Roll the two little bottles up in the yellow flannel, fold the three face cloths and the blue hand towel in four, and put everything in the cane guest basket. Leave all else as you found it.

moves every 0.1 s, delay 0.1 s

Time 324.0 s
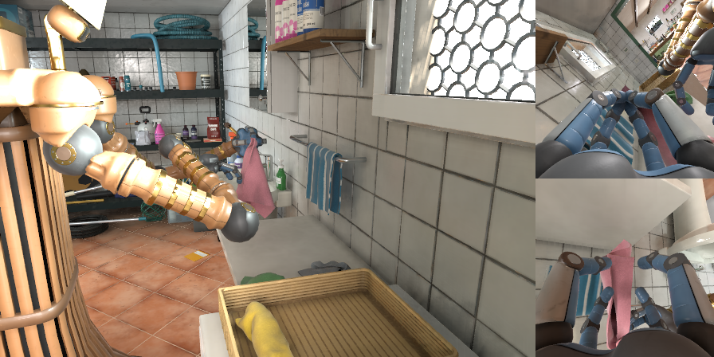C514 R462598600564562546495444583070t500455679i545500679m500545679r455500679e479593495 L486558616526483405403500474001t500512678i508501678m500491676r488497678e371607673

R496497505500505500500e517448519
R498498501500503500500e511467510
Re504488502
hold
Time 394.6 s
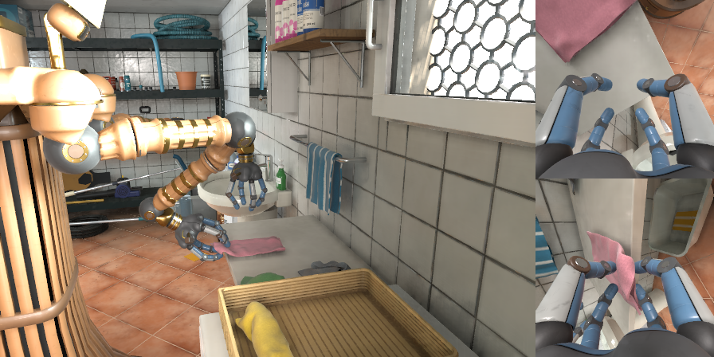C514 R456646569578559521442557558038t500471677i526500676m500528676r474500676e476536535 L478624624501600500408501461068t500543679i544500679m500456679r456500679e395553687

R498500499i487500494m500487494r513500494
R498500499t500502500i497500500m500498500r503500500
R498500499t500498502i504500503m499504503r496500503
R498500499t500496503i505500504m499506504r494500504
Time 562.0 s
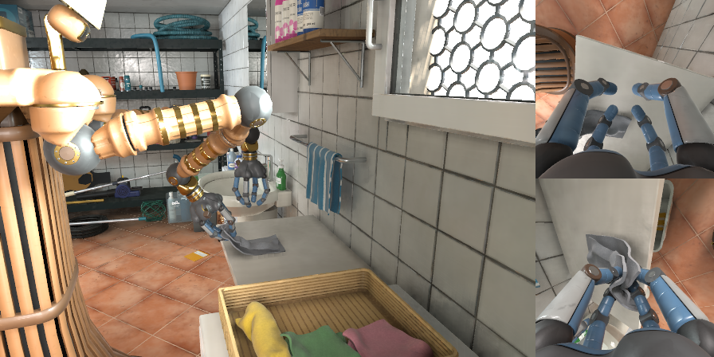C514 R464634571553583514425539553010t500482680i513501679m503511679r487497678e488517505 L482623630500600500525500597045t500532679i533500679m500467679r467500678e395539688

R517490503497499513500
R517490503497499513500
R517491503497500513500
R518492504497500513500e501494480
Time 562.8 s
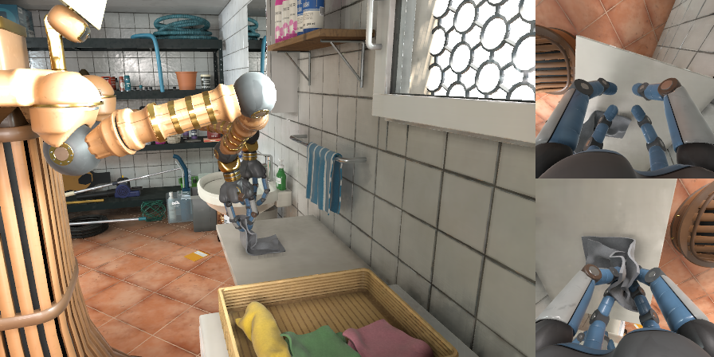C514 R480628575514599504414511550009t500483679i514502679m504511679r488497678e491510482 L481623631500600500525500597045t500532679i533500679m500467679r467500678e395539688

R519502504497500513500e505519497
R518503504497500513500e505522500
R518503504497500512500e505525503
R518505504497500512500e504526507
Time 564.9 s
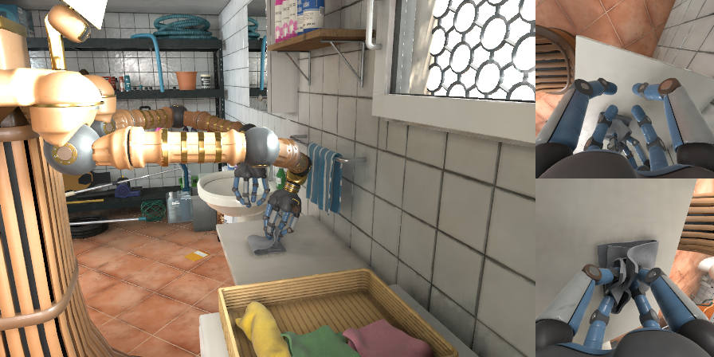C514 R503641581463592490418473551009t500483679i514502680m504512680r489497677e493542496 L481623630500600500525500597045t500532679i533500679m500467679r467500678e395539688

Rt500485502i518498501m496520501r479503503
R499498499t500489502i516499503m498517502r483501503
Rt500496500i507500501m500507501r493500501
Rt500500499i501500500m500501500r499500500
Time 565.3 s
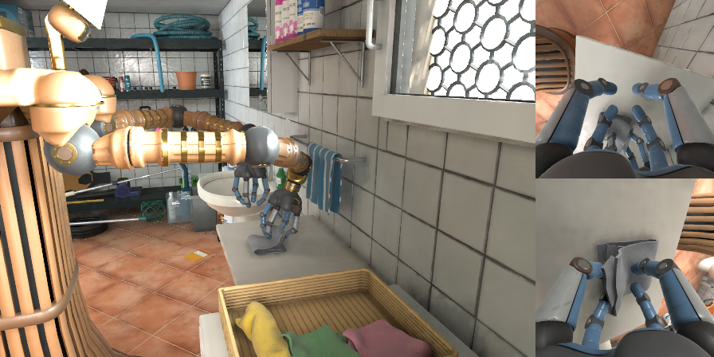C514 R504640581463592490418473551046t500467679i532500679m500532679r468500679e493542496 L481623630500600500525500597045t500532679i533500679m500467679r467500678e395539688

Rt500501500
Ri498500499
Rt500504498i493500497m500494497r506500497
Rt500508496i488500495m500489495r512500495
Rt500506497i491500496m500491496r510500496
R502499500t500503499i495500498
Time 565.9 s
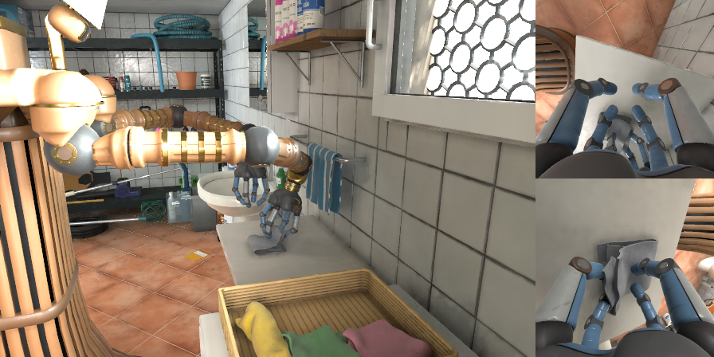C514 R504640581463592490418473551032t500474676i524500675m500525675r475500675e493542496 L481623630500600500525500597045t500532679i533500679m500467679r467500678e395539688

R505498500501500499500t500500501i500500501m500500501r500500501
R507497501501500498500t500498502i503500502m500502502r497500502
R509496501501500497500i504500502m500503502r496500502
R509493502501500495500i503500502m500503502r497500502e499494504
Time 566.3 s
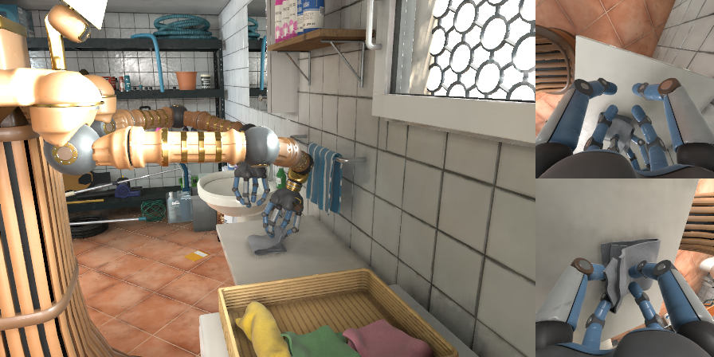C514 R506640582464593490418474551031t500473677i523500676m500524676r476500676e493542496 L481623630500600500525500597045t500532679i533500679m500467679r467500678e395539688

R508491501502500493500t500499501i503500502r497500502e501487501
R507488501502500492500m500502501
R506486500502500492500
R503485500503500492500
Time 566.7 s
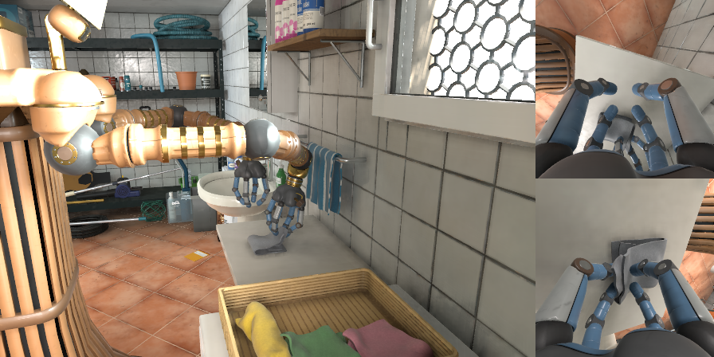C514 R511636583474596492416481550035t500472678i526500678m500527677r473500678e493535494 L481623630500600500525500597045t500532679i533500679m500467679r467500678e395539688

R500486499503500493500
R498485498502500494500r499500500
R496486498501500495500t500496501i505500501m500505501r495500501
R494487497501500495500e499486495
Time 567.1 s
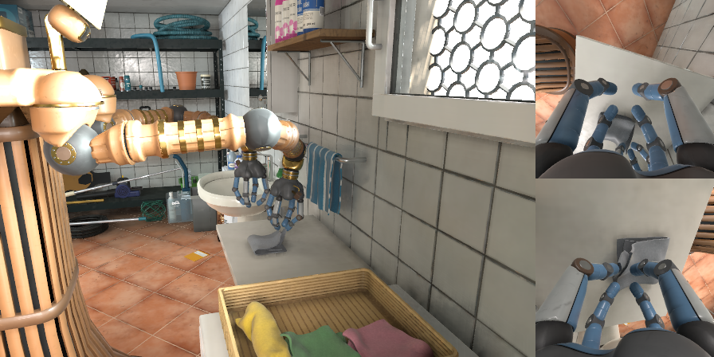C514 R511630583483599496414488550036t500472678i527500678m500527677r473500678e493530491 L481623630500600500525500597045t500532679i533500679m500467679r467500678e395539688

R495492497 Le504498498
Rt500499500
hold
R500499499500500500500
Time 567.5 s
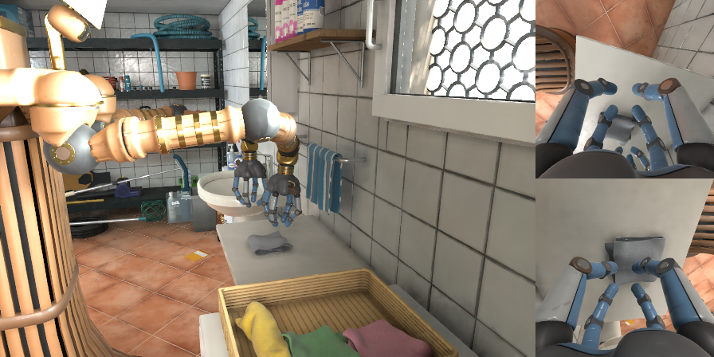C514 R510627583488599496414491550044t500468679i531500679m500532679r468500679e493525489 L481623630500600500525500597045t500532679i533500679m500467679r467500678e395538688

R498496499
R496491498 L499498499
R496491497
hold
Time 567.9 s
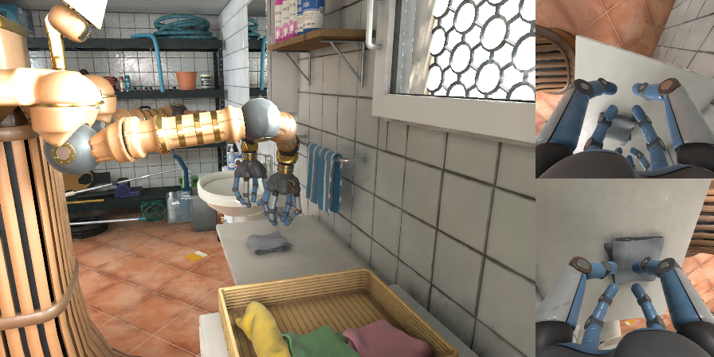C514 R509626583488599496414491550044t500468679i531500679m500532679r468500679e493524488 L481623631500600500525500597045t500532679i533500679m500467679r467500678e395538688

hold
R500499499
hold
R496498498501500498500t500494500i506500500m500505500r495500500 Lt500495500i494500499m500505500r505500500
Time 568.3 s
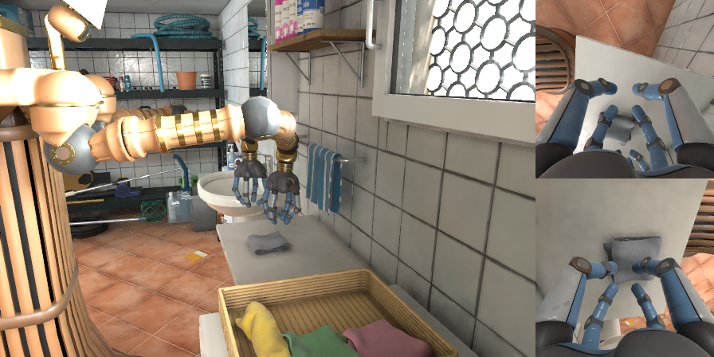C514 R509625583488599496414491550044t500468679i531500679m500532679r468500679e493523488 L481623631500600500525500597045t500532679i533500679m500467679r467500678e395538688

R490498497501500496500t500489500i511500500m500511500r489500500 L500499499500499500500t500489500i488500499m500511500r510500500
R484499495502500493500t500485500i516500500m500516500r484500500e499488494 L501499498500498500500i489500500m500511500r511500500
R478499493503500490500t500488500i514500500m500514500r486500500e498482492 L502499497500497500500t500497499i494500498m500506498r506500498
R472499492504500487500e496476493 L503499495500496500500t500499500i499500500m500502500r501500500
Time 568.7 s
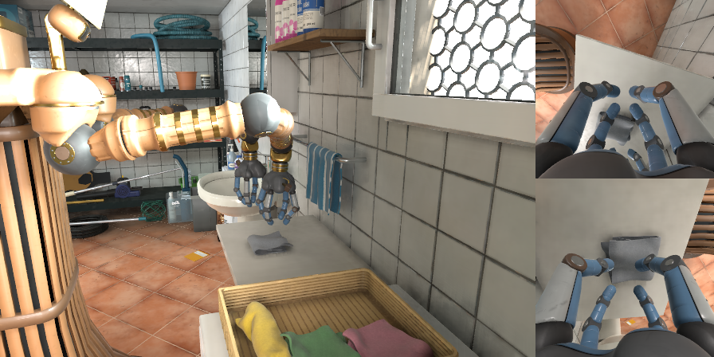C514 R504625581496600498413497550070t500455679i544500679m500544678r456500679e493517484 L482623630500600500523500597025t500522679i522500679m500477679r477500679e396538688

R468500492504500485500i504500500 L504500493500495500500t500498499i497500499m500503499r502500499
R467500492504500485500r499500500 L505501491501495500500t500492497i490500496m500510496r510500496
R467500492504500485500e498492500 L505501489501495500500t500499501i499500501m500501501r501500501
R468501492504500485500e501502501 L506501487500495500500t500500501i499500499m500502499r501500499
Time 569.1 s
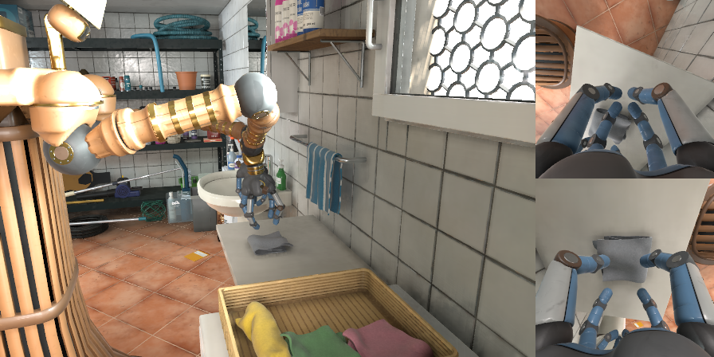C514 R492624579519598505414514550080t500451679i550500679m500550678r450500679e490507483 L484624628500600500515500599015t500518677i516500676m500483676r482500676e400539686

R468502492504500485500e499501511 L506501486500496499500t500496498i493500497m500507497r506500497
R467504492504500485500e497499521 L506502485500495499500t500501500i503500501m500497501r498500501
R465505492504500484500e497503528 L507503482500493500500r497500503
R464508492504500484500e497511535 L509504477500492500500t500504502
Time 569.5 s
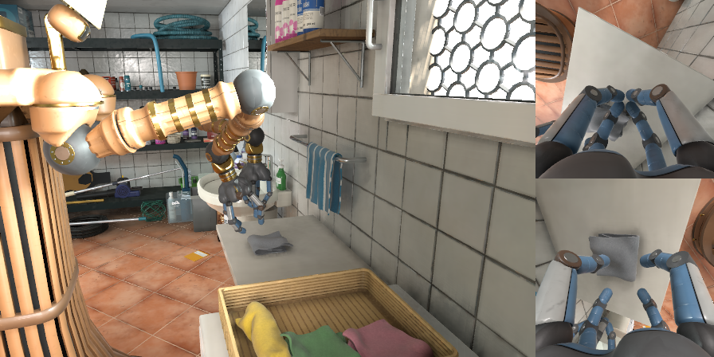C514 R478626576541590511420530551080t500451679i550500679m500550678r450500679e489507491 L487625622500600500507500600014t500518677i516500676m500484677r483500676e405540683

R463513492504500484500e495520545 L510505471500491500500
R464517492504500484500e493529551 L511506467500491500500i501500501
R469519493504500484500e490537553 L512507465500492499500
R477521496503501485500e488539550 L512509464500491499500
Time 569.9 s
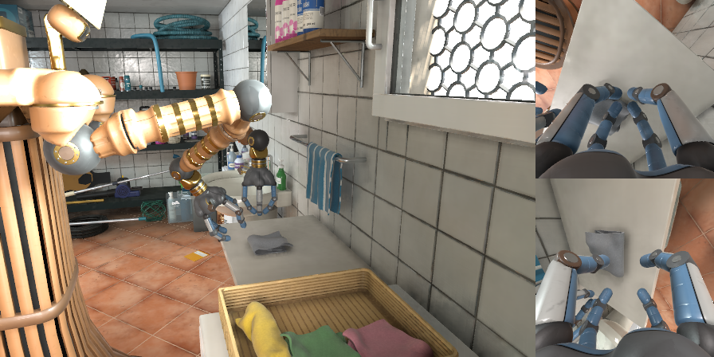C514 R463631573561577517428545554080t500451679i550500679m500550678r450500679e486519512 L492628609500600500494500600021t500521679i521500679m500479678r479500679e415543676

R486523498503501487500e486538543 L510511465500491500500
R493524499502500489500e488532533 L509513469500491500500
R497522500502500492500 L508513473500492499500
R498519500501500495500 L505512478500493499500
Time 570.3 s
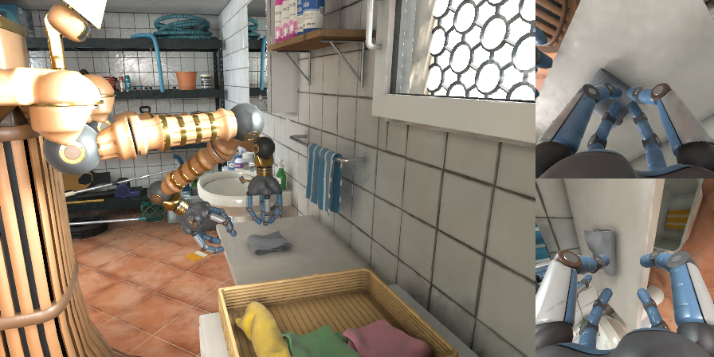C514 R459640573573565520437554556080t500451679i550500679m500550678r450500679e482531525 L496632596500600500482500598022t500521679i521500679m500479679r479500679e423546669

R499514500501500497500 L503509484500495500500
R500508500 L501504490
R500503499500500499500 L500501495500499499500
hold
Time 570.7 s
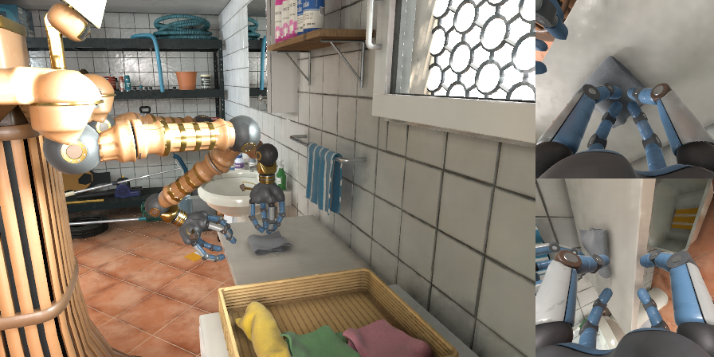C514 R459646574577561521440556557080t500451679i550500679m500550678r450500679e480538530 L498637589500600500474500597022t500521679i521500679m500479679r479500679e428549664

hold
hold
L499500499
L499502499
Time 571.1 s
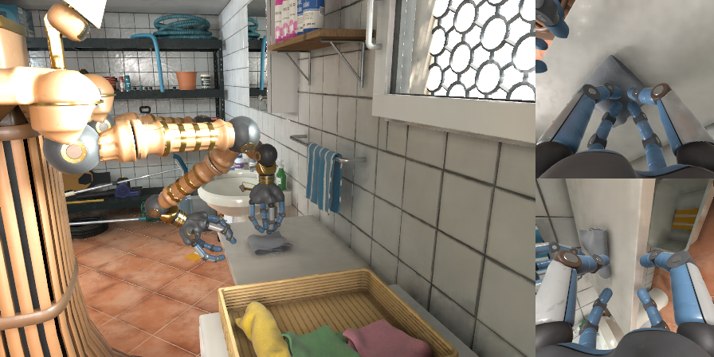C514 R459646574577560521440557557080t500451679i550500679m500550678r450500679e480539530 L498637589500600500474500596022t500521679i521500679m500479679r479500679e427549664

L499504499
L500505499
L500505499
L499506499
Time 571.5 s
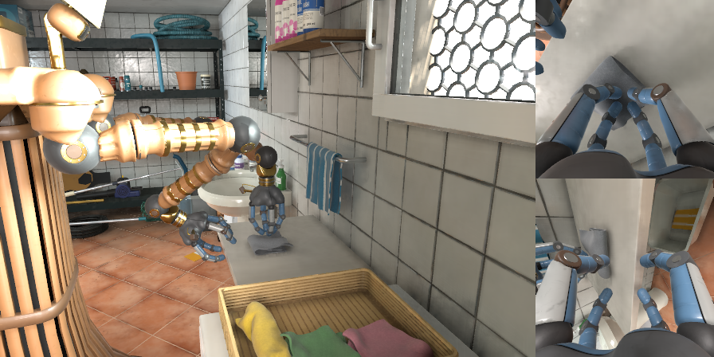C514 R459646574577560521440557557080t500451679i550500679m500550678r450500679e480539530 L498639589500600500474500596022t500521679i521500679m500479679r479500679e427551664

L499506499e502502498
L500506499
L500505499
L499505499
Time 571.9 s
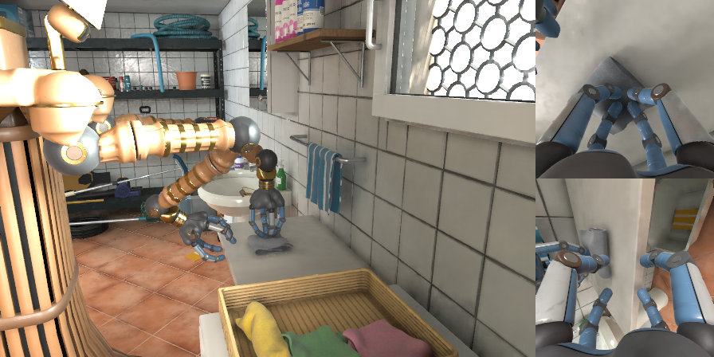C514 R459646574577560521440556557080t500451679i550500679m500550678r450500679e480539530 L499642589500600500474500596022t500521679i521500679m500479679r479500679e428552663

L499504499
L499502499
hold
hold
hold
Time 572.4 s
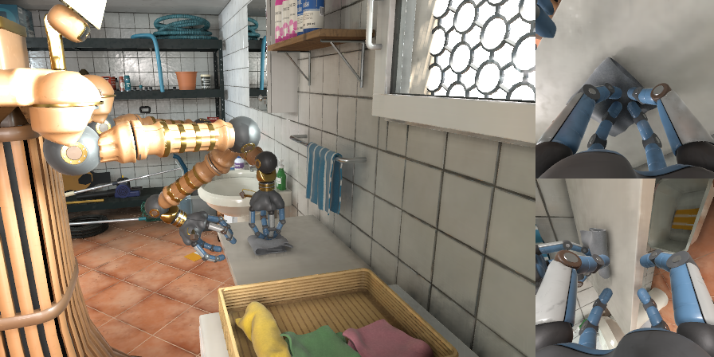C514 R459646574577560521440557557080t500451679i550500679m500550678r450500679e480539530 L498643589500600500474500596022t500521679i521500679m500479679r479500679e428553663

Lm500500501
hold
hold
R500502499 L499501499
R500504499 L499503499
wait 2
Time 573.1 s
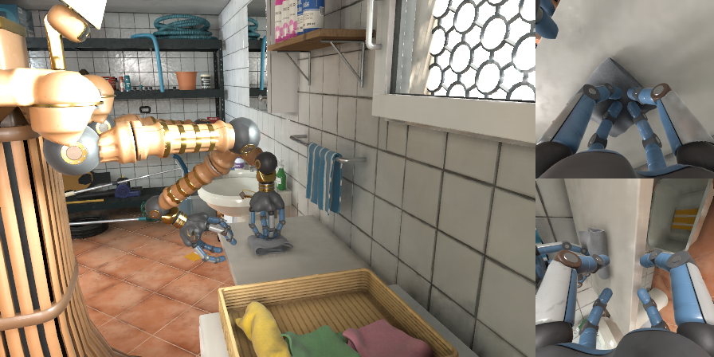C514 R459648573577560521440557557080t500451679i550500679m500550678r450500679e480540530 L498644589501600500474500596021t500521679i521500679m500480679r479500679e428553663

hold
Lm499499500
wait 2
L500501499500503500500m500499500
L500501498500506500500t500500501
L499501498500508500500i501500500
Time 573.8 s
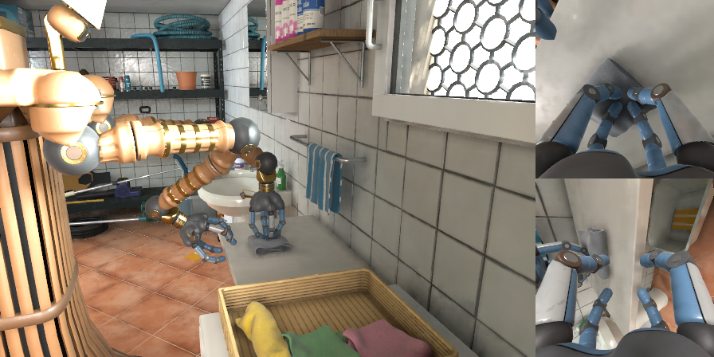C514 R459647574577560521440557557080t500451679i550500679m500550678r450500679e480540530 L498644589500600500478501598021t500521679i521500679m500479679r479500679e428553663

L499501498500510500500r499500499
L499500497501513500500
L499500497501514500500t500501500r499500500e504497496
L499501497500515500500
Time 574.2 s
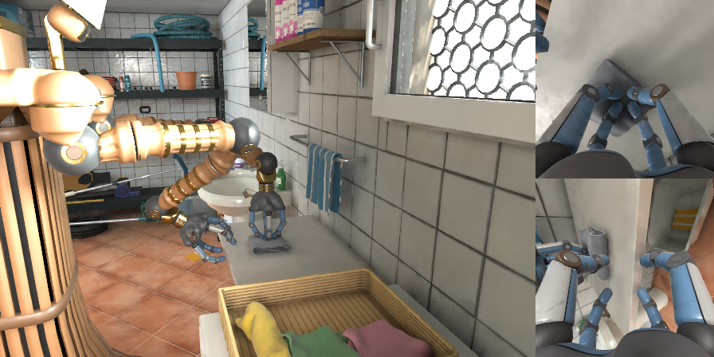C514 R459647574577560521440557557080t500451679i550500679m500550678r450500679e480540530 L498644589500600500493500600021t500520679i521500678m499480678r479501678e428553663

L499500497500515500500
L499500497500515500500r500499501
L499500497500515500500
L499501497500514500500m501498501e503498497
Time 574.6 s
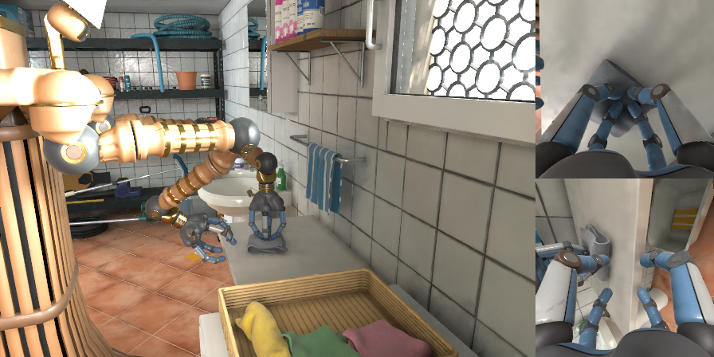C514 R459648574577560521440557557080t500451679i550500679m500550678r450500679e480540530 L498644588500600500515500599022t500521679i521500678m499480678r479501679e428552663

L499501497500514500500t500500499
L499500497501515500500i501501501m502498501r500498500
L498501497501515500500
L498501497500515500500
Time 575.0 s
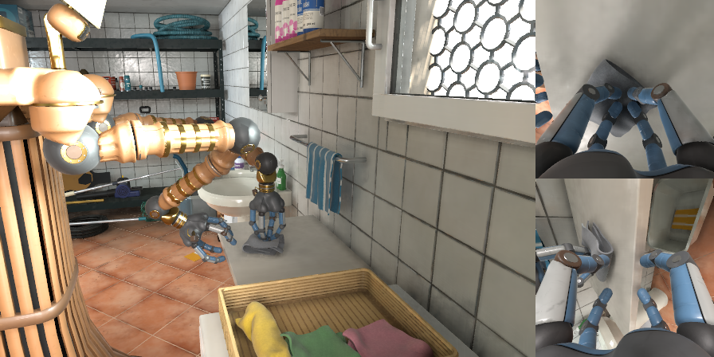C514 R459648573577560521440557557080t500451679i550500679m500550678r450500679e480540530 L498644587500600500539500592021t500521678i521500679m500480678r480500679e429550662

L498501497500515500500
L499500497500515500500m501498502
L499500497500515500500t500500501r499499501e503498497
L498501497500515500500
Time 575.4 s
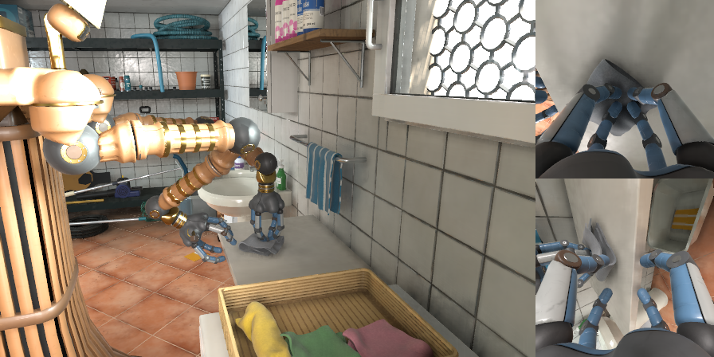C514 R459648574577560521440557557080t500451679i550500679m500550678r450500679e480540530 L498644587500600500556500583022t500521678i521500679m500479679r480500679e429550662

L498501496500515500500m501498501
L498500496500514500500i500501500
L498500496500514500500
L498501496500515500500m501497501e503498497
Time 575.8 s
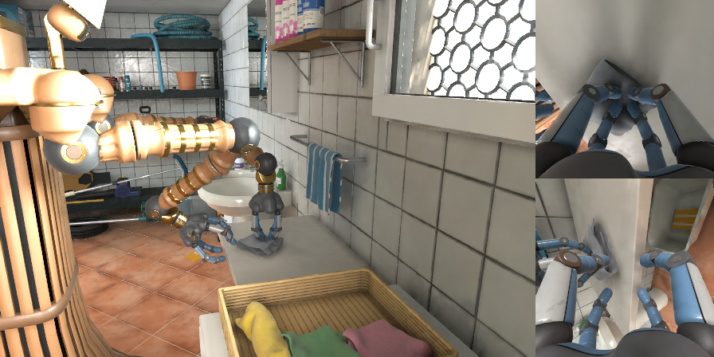C514 R459647574577560521440557557080t500451679i550500679m500550678r450500679e480540530 L497644586500600500574500567021t500521679i521500679m500480679r480500679e430549661

L498501497500515500500
L498500497500515499500
L498501497500515500500r498500500
L498501497501515500500
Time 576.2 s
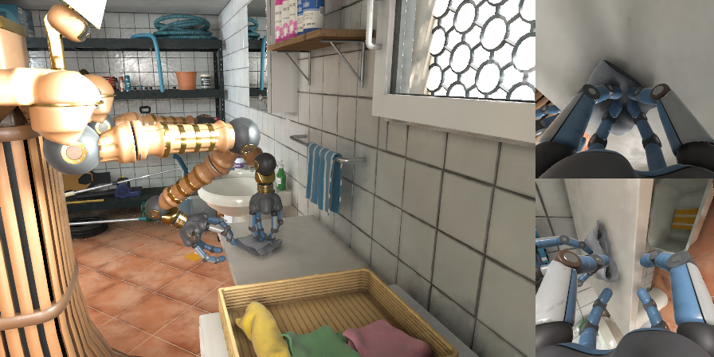C514 R459647574577560521440557557080t500451679i550500679m500550678r450500679e480540530 L497644585500600500588500548021t500521679i521500679m500480679r480500679e430548661

L498501496501514500500t500501500
L498500497500513500500
L497501497500511500500
L498501498500508500500e502498498
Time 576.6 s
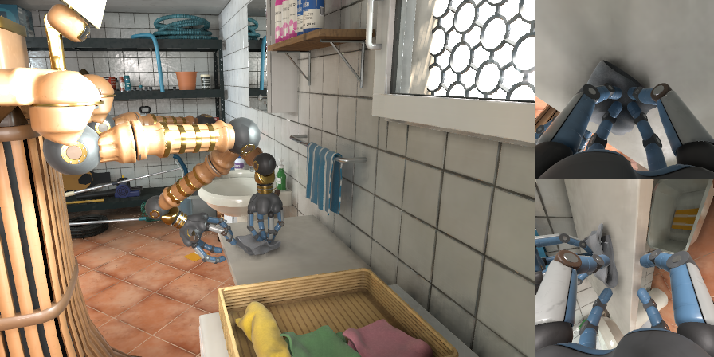C514 R459647573577560521440556557080t500451679i550500679m500550678r450500679e480540530 L497644584500600500595500532022t500521679i521500679m500480679r479500678e431548661

L498501498500505500500
Lm500496501
L499500499500501500500
Lr499500501
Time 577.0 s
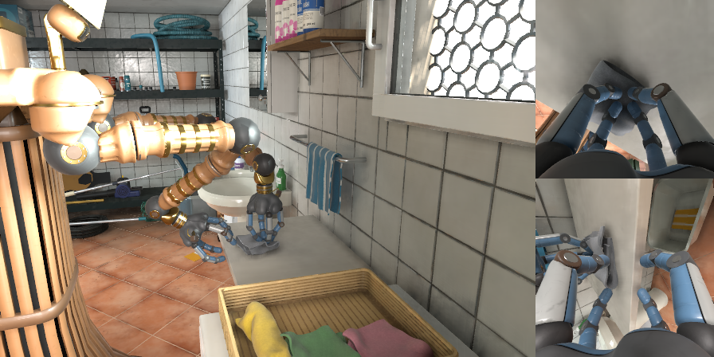C514 R459647573577560521440557557080t500451679i550500679m500550678r450500679e480540530 L496644584500600500596500527022t500521679i521500679m500480679r479500678e431547660

hold
Lt500499500
hold
L499501498r499499501
L497501498500502500500i501500500
L495501498500503500500m501497502
L493501497500505500500
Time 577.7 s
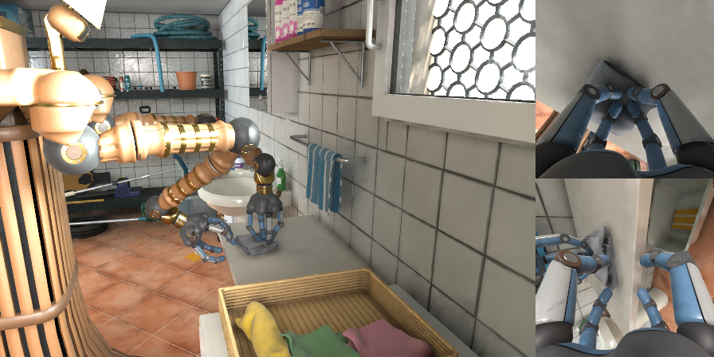C514 R459647574577560521440556557080t500451679i550500679m500550678r450500679e480540530 L496644584500600500597500525022t500520679i520500679m500479679r479500679e431547661

L491500496500506500500
L489500496500507500500
L488501495500508500500t500501500i501500501
L488501495500507500500m500498501
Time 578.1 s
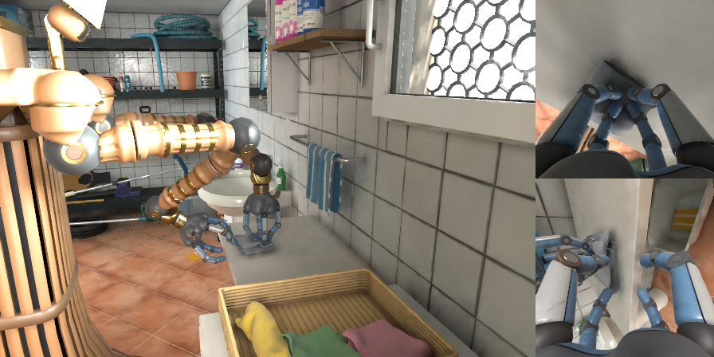C514 R459647574577560521440556557080t500451679i550500679m500550678r450500679e480540530 L493644583500600500599500517022t500520679i521500678m500479679r479500679e430547662

L487501495500505500500r499500500
L487501495500503500500
L488501495
L488501495
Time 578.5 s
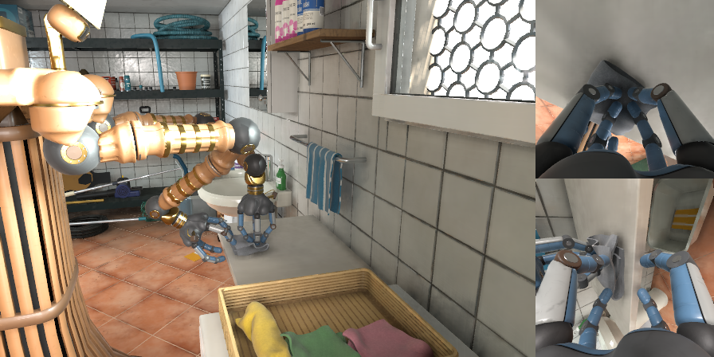C514 R459647574577560521440557557080t500451679i550500679m500550678r450500679e480540530 L487644581500600500600500509022t500521679i521500679m500479679r480500679e428547663

L488501495e500499500
L487501495
L487500496
L487501496
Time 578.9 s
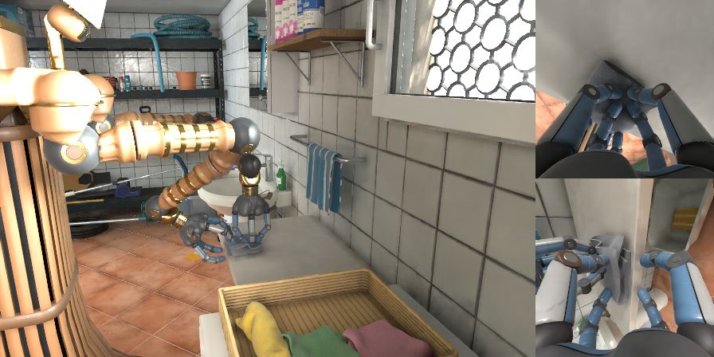C514 R459647573577560521440556557080t500451679i550500679m500550678r450500679e480540530 L482644579501600500600500509022t500521679i521500679m500479679r479500679e428546664

L488501496t500499500
L489501496
L491501496r498500501
L493501496
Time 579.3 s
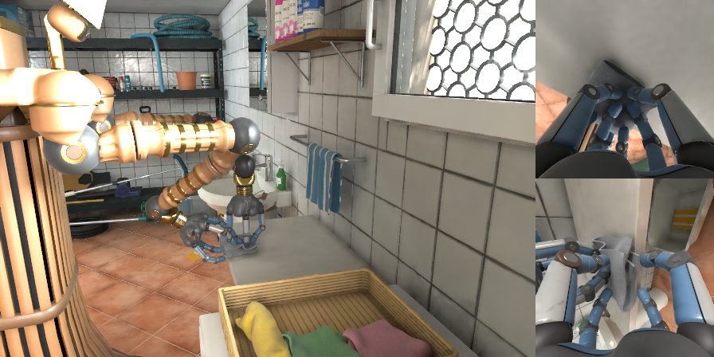C514 R459647574577560521440557557080t500451679i550500679m500550678r450500679e480540530 L478644579500600500600500509021t500521679i521500679m500479679r479500679e427546665

L495501497
Lm499497501
L498501499
hold
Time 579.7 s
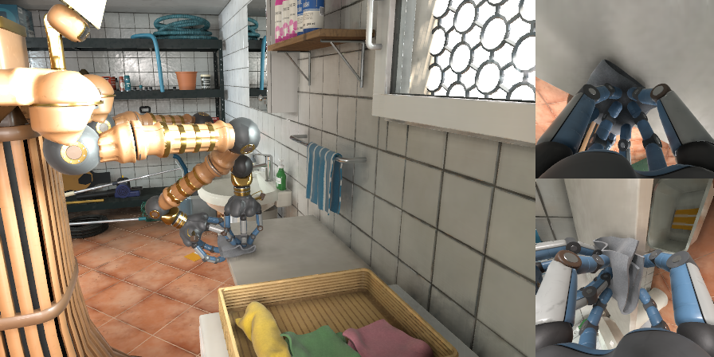C514 R459647574577560521440557557080t500451679i550500679m500550678r450500679e480540530 L476644578500600500600500509021t500520679i521500679m500479679r479500679e427546665

Lt500501500i501499500m500497502
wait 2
Lr499499501
Rt500505500i495500500m500496500r505500500
R499500499m500491500
R498501499t500505500i495500500m500496500r505500500 L498501498i501500501
Rt500505500i495500500m500496500r505500500 L497501498
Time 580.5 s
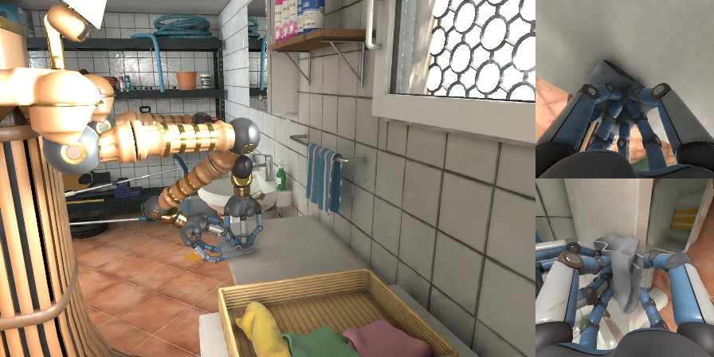C514 R459648574577560521440557557069t500455679i545500679m500544679r455500679e479540530 L476644578500600499600500509022t500521679i521500679m500479679r479500679e427547665

R499500498t500501500i499500500m500499500r501500500 L497501497
R498501498t500506498i492500498m500491498r509500497 L496501497
Rt500511496i484500495m500483495r517500494 L494501496
Rt500515494i480500492m500479492r521500491 L494501496r499499500
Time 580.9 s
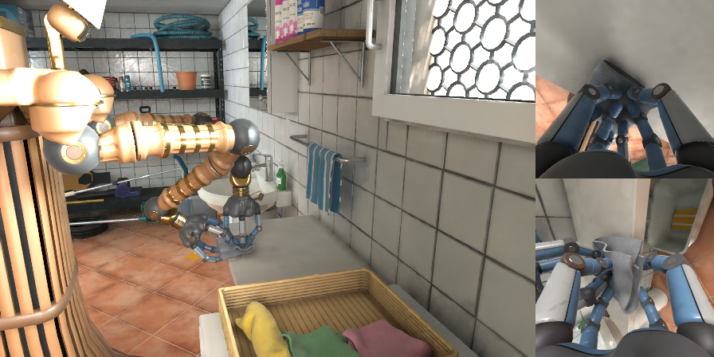C514 R458648573577560521440557557054t500463677i537500677m500536677r463500677e479541530 L475644577500600500600500509022t500521679i521500679m500479679r479500679e426547665

Rt500510496i486500494m500486494r515500494 L494501496t500499500m500496501
Rt500503499i496500499m500497499r506500499 L494501496
Rt500499502i504500503m500504503r499500502 L495501497
R499500499t500497503i506500504m500507504r496500503 L496500497
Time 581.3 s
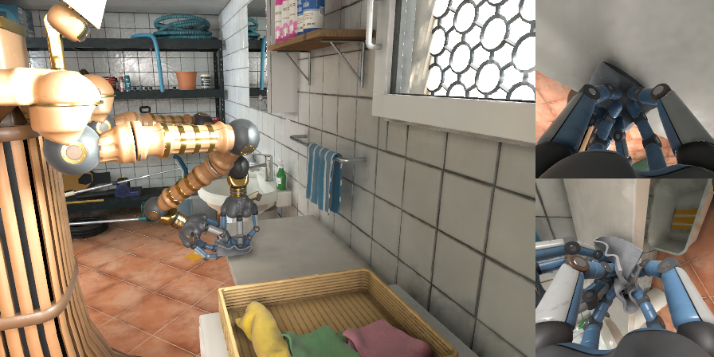C514 R458648573577560521440557557037t500470675i527500674m500526673r472500674e479541530 L473644576500600500600500509021t500520679i521500679m500480678r479500679e426547665

Ri505500503m500506504r496500503 Lr498500501
Ri504499502r496500502 L498501498i501499501
Rt500499501m500503502r497500502
Rt500499501i502500501 Lt500501500i501498500
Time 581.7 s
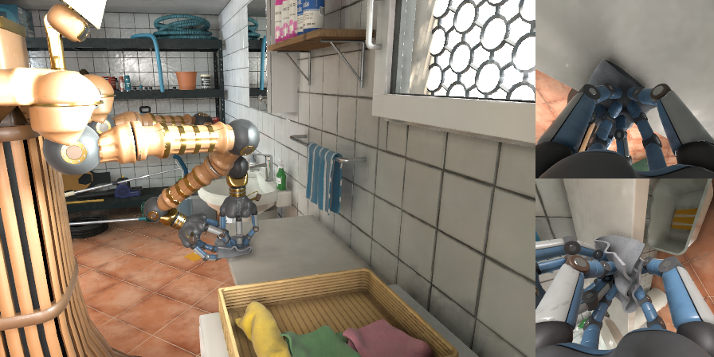C514 R458648573577560521440557557046t500467677i533500677m500532677r468500677e479541530 L473644576500600500600500509021t500520679i521501679m500479678r479500679e426547665

Rt500499501i502500501m500502501r498500501 Lm499496502
hold
L499498499
Rr499500501 L502493500
Rm500501500 L504490501e502493498
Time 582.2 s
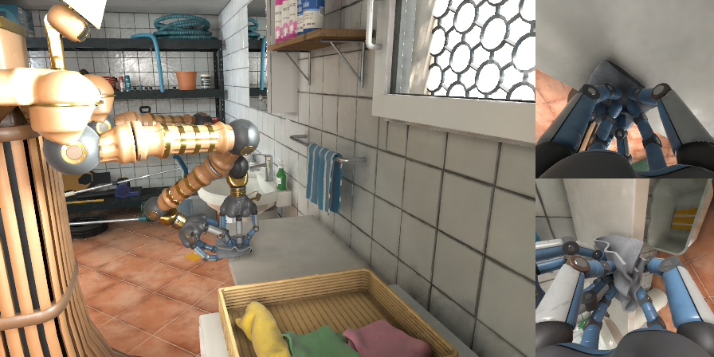C514 R458648573577560521440557557048t500466678i535500678m500534678r466500678e479541530 L473643576500600500600500509023t500521679i521499679m500478679r479500679e426546665

Rr499500501 L506489502e501491500
Rt500499500 L507488502i500501500m500501500r501500500
L507489502i499501500m500503499
L509490503r501500499
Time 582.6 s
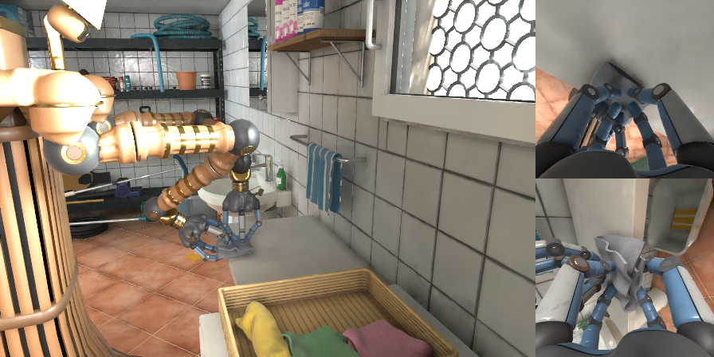C514 R458648573577560521440557557050t500466678i535500678m500534678r465499678e479541530 L476639577500600499600500509025t500521679i521499679m499477680r478500680e427543666

L509491505
L507493504
L504496501
hold
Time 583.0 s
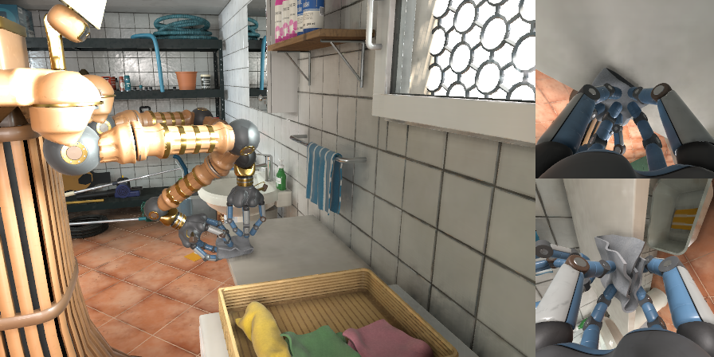C514 R458648573577560521440557557050t500465678i535500678m500534678r465499678e479541530 L479636579500600499600500509023t500521679i521500679m499479679r479500679e426541666

hold
hold
R499498499t500502500i499500500m500499500r501501500 L501498503501497500500
R499496499t500506498i493500497m500492497r508501497 L503495507500494500500
R499497498t500511496i486500494m500485494r515501494 L506493512500491500500
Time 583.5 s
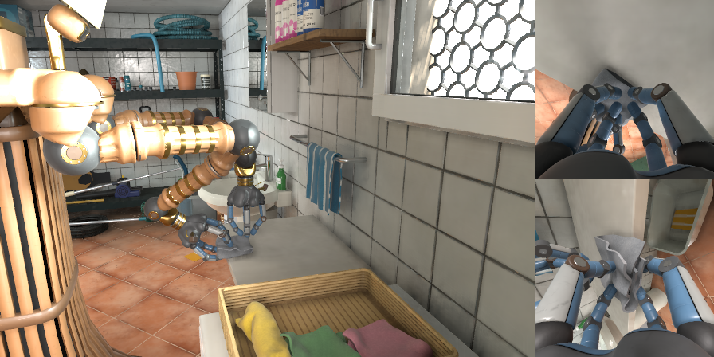C514 R458648573577560521440556557049t500466678i534500678m500534678r466500678e479540530 L480635580500600500599500512023t500521679i521500679m499479679r479500679e426541667

R498498498t500513494i482500492m500482492r518500491 L507492516500488500500
Rt500510496r514500493 L508490519500486500500e492493508
R499499499t500507497i490499496m500491496r511500495 L508489522500485500500
R499499499 L508489524501485500500
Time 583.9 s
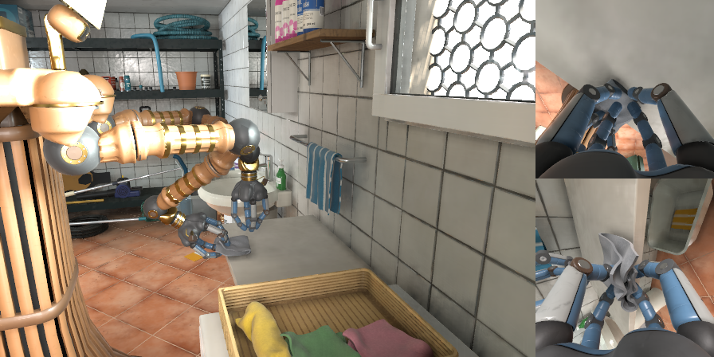C514 R458647573577560521440556557025t500476675i524501673m501520673r477498674e479540530 L483631588500600500595500531023t500521679i521500679m499479679r479500679e422538671

R499498499t500506498i490499496 L507490525501484500500
Rm499493497r510502496 L507490525500484500500
R499499499i489499496 L506490525500484500500
R498499499t500506497m499492497r511502495 L505491526500484500500e489496509
